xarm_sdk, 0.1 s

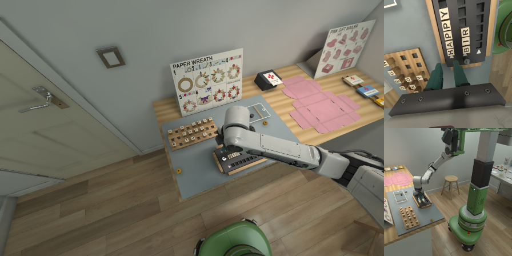R 663 -40 99, 0 -1 -100, -100 0 0, 28. Base. Head -20 61. Camera 504 172 670, 46 -17 -87, -34 -94 0
arm.set_servo_cartesian([662.6, -39.6, 99.3, -180.0, -0.4, -90.0])
arm.set_gripper_position(254)
base.move(0.0, 0.0, 0.0)
head.move(-20.1, 60.9)

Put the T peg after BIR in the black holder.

arm.set_servo_cartesian([697.0, 7.5, 99.0, -179.8, -0.4, -90.0])
head.move(-19.9, 60.9)
